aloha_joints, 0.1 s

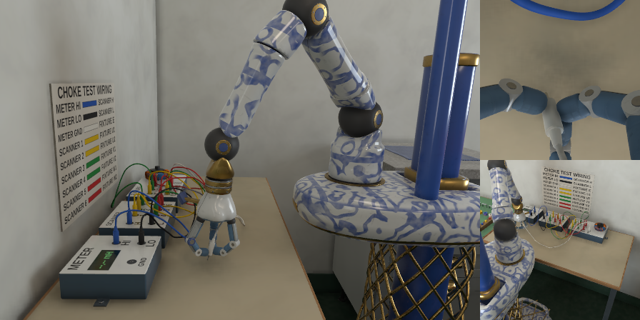R joints -40 42 -15 115 26 22 153, 441 201 827, 6 3 -100, -84 -54 -7, 6, tips 0 -20 130, 6 2 129, -6 4 129. Torso joints 566. Base. Camera 418 959 1210, -4 -98 -21, -100 4 3
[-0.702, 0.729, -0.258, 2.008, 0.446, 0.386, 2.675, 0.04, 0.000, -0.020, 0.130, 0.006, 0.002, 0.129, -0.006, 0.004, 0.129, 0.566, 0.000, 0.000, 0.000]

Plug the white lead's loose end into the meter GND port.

[-0.710, 0.718, -0.267, 2.010, 0.443, 0.397, 2.680, 0.00, 0.000, -0.007, 0.123, -0.009, -0.005, 0.120, 0.008, -0.004, 0.120, 0.566, 0.000, 0.000, 0.000]
